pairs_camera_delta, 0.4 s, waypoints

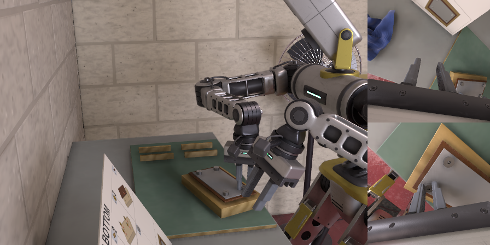R 169 175 1141, 1 95 31, -96 -7 28, 15. L 147 159 866, -41 84 35, -44 -52 73, 33. Base. Camera 585, -2 -95 -31

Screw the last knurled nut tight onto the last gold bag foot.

R: position x=+0 y=-1 z=+1 rotation rx=+0.7 ry=+46.5 rz=+15.0 grip=-15 | L: position x=+0 y=+0 z=+0 rotation rx=+0.2 ry=-0.1 rz=+0.0 grip=-1 | base forward=+0 left=+0 turn_left=+0.1
